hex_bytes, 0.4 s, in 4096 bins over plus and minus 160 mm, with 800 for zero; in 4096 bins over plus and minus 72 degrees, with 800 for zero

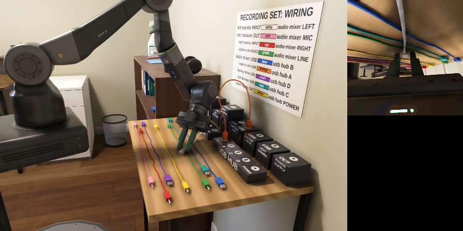R 36 373 729, -36 71 -61, 86 0 -51, 20. Base. Camera 1153, 0 34 94, 100 0 0

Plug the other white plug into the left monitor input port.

7E38007E3802808800FFF800800800
